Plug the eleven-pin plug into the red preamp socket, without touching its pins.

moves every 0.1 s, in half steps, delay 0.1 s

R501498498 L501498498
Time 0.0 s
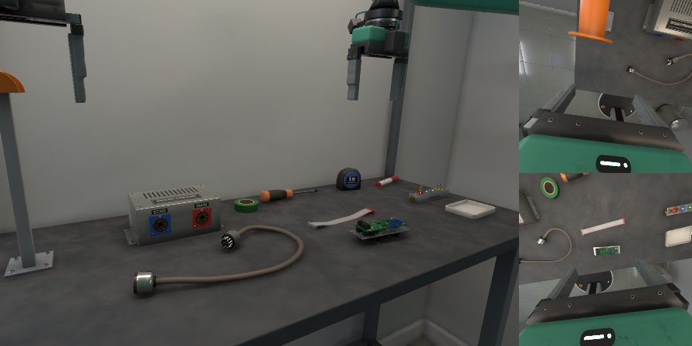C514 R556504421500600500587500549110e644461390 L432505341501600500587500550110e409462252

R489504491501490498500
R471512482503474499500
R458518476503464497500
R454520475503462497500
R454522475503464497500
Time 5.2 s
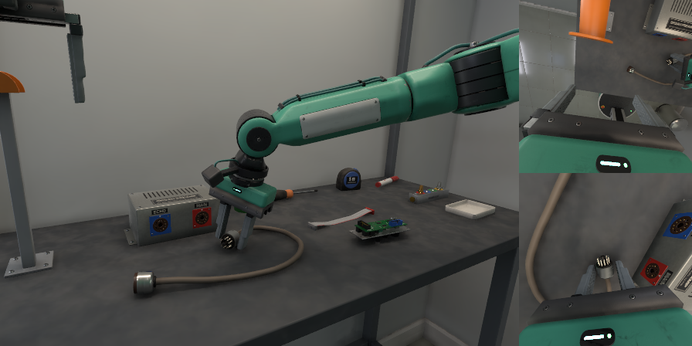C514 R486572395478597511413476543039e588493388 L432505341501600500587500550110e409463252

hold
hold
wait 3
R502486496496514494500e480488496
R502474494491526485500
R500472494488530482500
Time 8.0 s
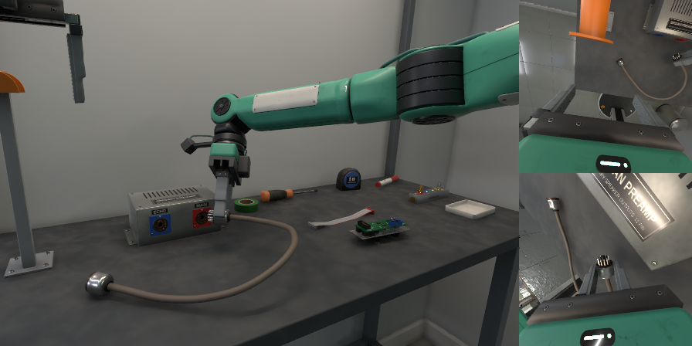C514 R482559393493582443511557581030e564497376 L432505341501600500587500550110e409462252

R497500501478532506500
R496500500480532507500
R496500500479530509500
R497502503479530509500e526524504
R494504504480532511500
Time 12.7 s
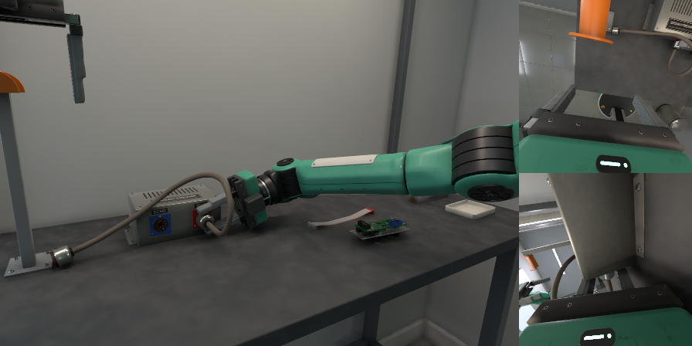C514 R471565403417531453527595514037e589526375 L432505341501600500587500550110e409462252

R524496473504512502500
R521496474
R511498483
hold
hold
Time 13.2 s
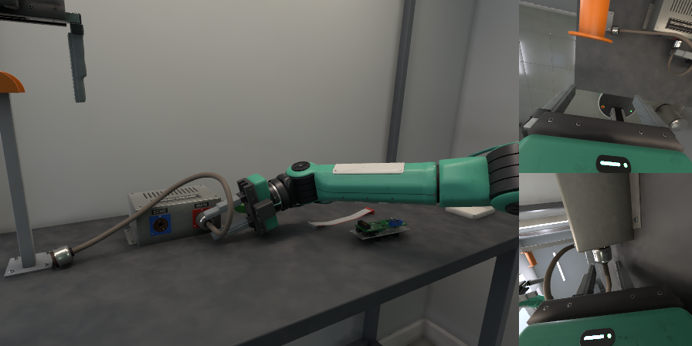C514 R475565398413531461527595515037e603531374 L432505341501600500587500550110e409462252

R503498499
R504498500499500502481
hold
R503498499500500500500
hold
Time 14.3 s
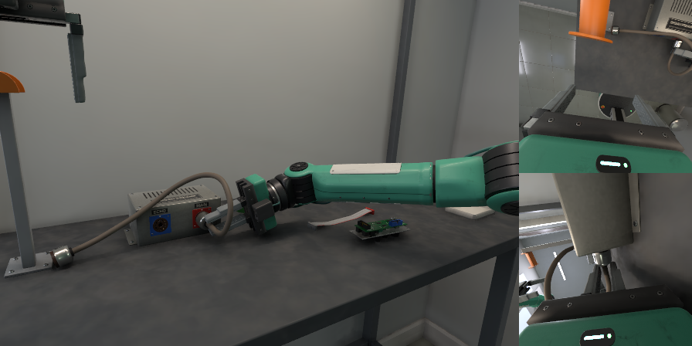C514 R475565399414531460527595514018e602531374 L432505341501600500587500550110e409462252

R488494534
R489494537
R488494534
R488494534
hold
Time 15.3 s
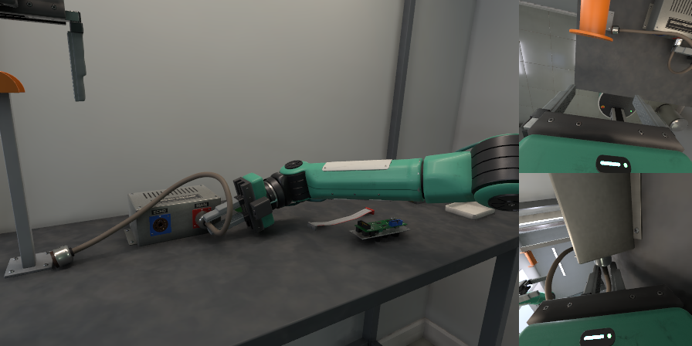C514 R474565400416531455527595514018e595529374 L433504340501600500587500550110e410463253

R487494538
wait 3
R499494513
R514494493506514502518
R531490489
R544484492501504503528
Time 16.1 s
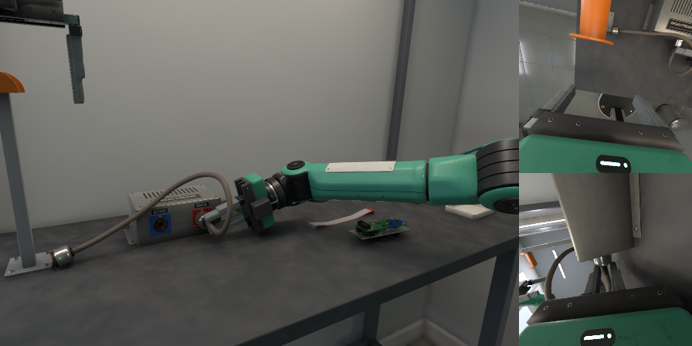C514 R475565400414531459528595515022e600530374 L431505342501600499587500550110e409463253

R560472501
R572464508500502500520e568488514
R575456513e571480516
R571452511e565480511
R569452511e561480510
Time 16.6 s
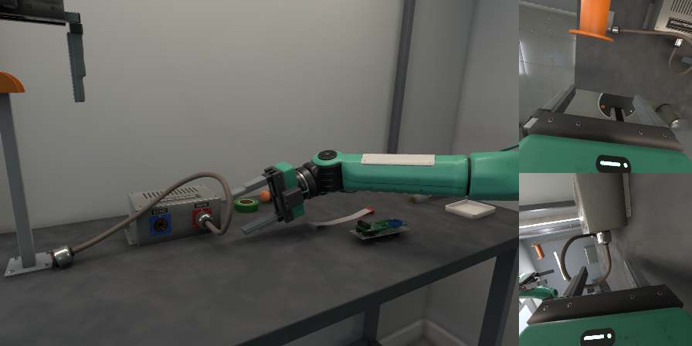C514 R491558400413531461528595514070e619529377 L432504341501600500587500550110e409462252

R563454508e555480507
R540470503e529488503
Re506496502
R501498498
hold
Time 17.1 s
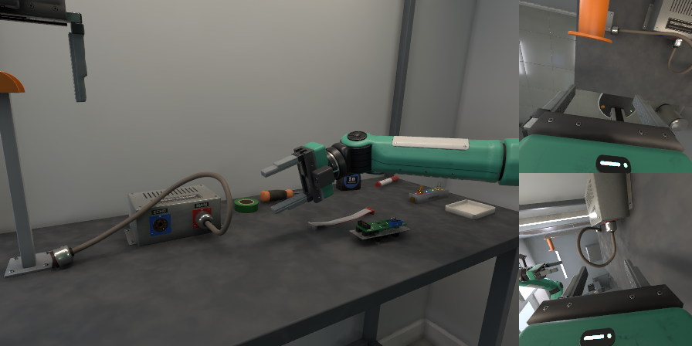C514 R504549402413531461528595514070e632525378 L432504341501600500587500550110e409462252

hold
hold
hold
hold
R499500497
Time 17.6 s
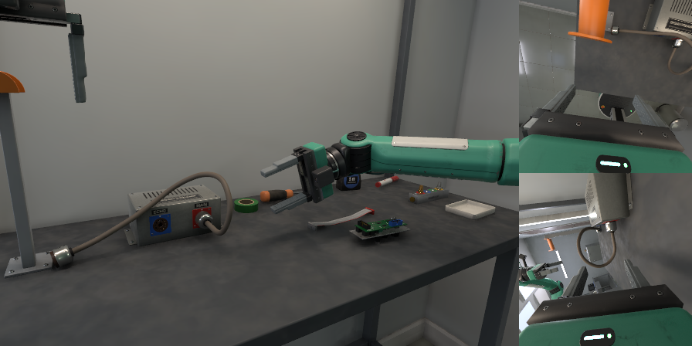C514 R503549403413531461527595514070e632525378 L432505341501600500587500550110e409462252

hold
hold
hold
hold
hold
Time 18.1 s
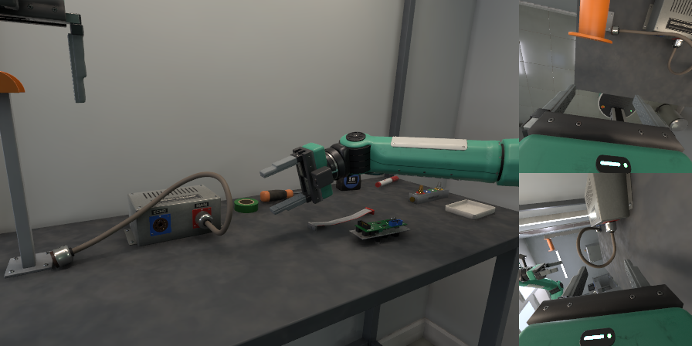C514 R503549402413531461527595514070e632525378 L432505341501600500587500550110e409462252

hold
hold
hold
hold
hold
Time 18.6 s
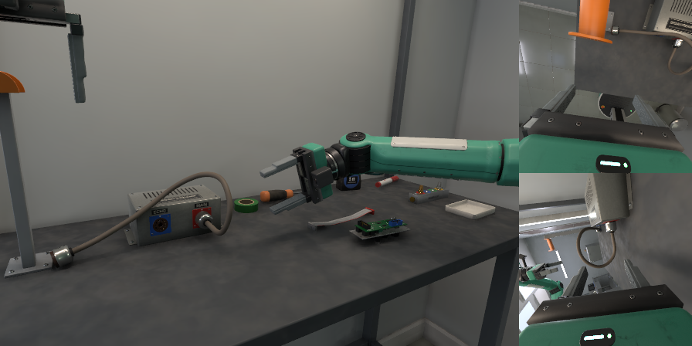C514 R503549402413531461527595514070e632525378 L432505341501600500587500550110e409462252

done
